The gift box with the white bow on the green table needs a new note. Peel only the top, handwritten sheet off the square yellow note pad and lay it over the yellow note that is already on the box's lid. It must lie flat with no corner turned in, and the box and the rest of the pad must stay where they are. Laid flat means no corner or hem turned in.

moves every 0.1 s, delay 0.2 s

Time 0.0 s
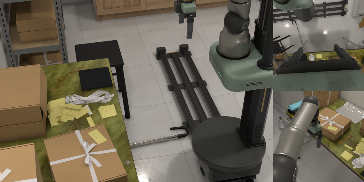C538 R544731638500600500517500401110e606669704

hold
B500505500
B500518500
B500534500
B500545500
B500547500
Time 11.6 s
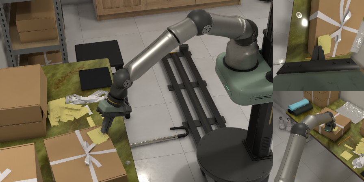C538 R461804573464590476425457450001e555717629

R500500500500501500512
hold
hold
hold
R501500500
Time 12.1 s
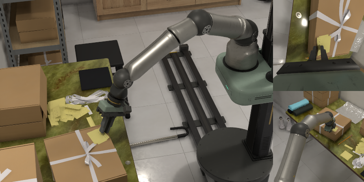C538 R461804573464590476425457450013e555717629

R502496502
R505489504
R508478506
R512469508500500500527
R515462511
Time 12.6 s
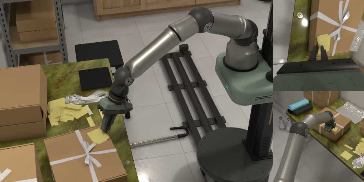C538 R463800574464590476425457450013e557715629

R517458512
R515462511
R512470508
R506483505
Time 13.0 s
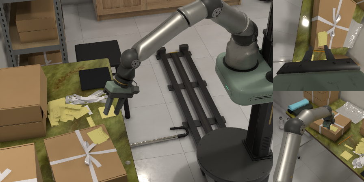C538 R470783578464590476425456450040e564702634

hold
hold
hold
hold
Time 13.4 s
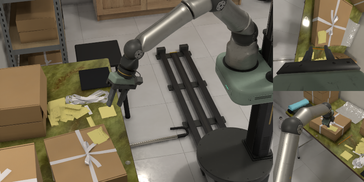C538 R472777580464590476425457450040e568697637

hold
hold
hold
hold
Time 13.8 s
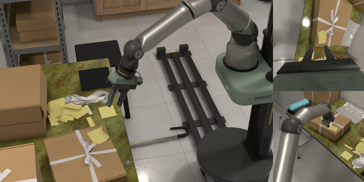C538 R472777580464590476425457450040e568697637

hold
hold
hold
hold
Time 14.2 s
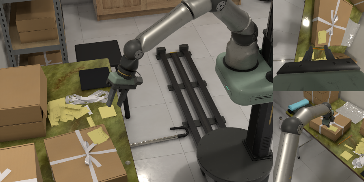C538 R472777580464590476425457450040e568697637

done
